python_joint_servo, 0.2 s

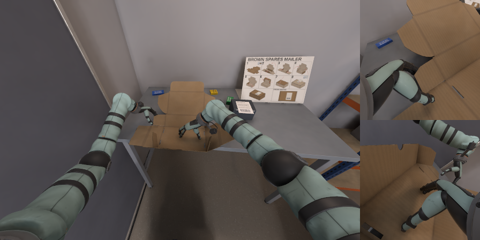R joints 83 9 -47 40 112 -82 -36, 587 90 13, 0 3 -100, -8 100 3, 81, tips 13 -11 103, 18 90 104, 4 89 105. L joints 54 34 8 62 82 -100 42, 652 315 36, -15 -51 -85, -98 -2 19, 60, tips 13 -4 104, 17 -76 105, 4 -75 105. Torso joints 190. Base. Head 14 31. Camera 182 22 496, 72 21 -66, 24 -97 -5
right.servo_j([1.443, 0.159, -0.827, 0.702, 1.959, -1.426, -0.636])
right.gripper.move(0.081)
right.move_thumb(0.013, -0.011, 0.103)
right.move_index(0.018, 0.090, 0.104)
right.move_middle(0.004, 0.089, 0.105)
left.servo_j([0.936, 0.594, 0.144, 1.090, 1.423, -1.747, 0.728])
left.gripper.move(0.060)
left.move_thumb(0.013, -0.004, 0.104)
left.move_index(0.017, -0.076, 0.105)
left.move_middle(0.004, -0.075, 0.105)
torso.move(0.190)
base.move(0.000, 0.000, 0.000)
head.move(0.243, 0.539)

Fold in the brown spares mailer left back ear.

right.servo_j([1.448, 0.146, -0.835, 0.677, 1.954, -1.430, -0.640])
right.move_thumb(0.013, -0.010, 0.103)
right.move_middle(0.004, 0.090, 0.106)
left.servo_j([0.819, 0.587, 0.150, 1.328, 1.400, -1.724, 0.765])
left.gripper.move(0.059)
left.move_thumb(0.013, -0.003, 0.104)
left.move_index(0.017, -0.075, 0.105)
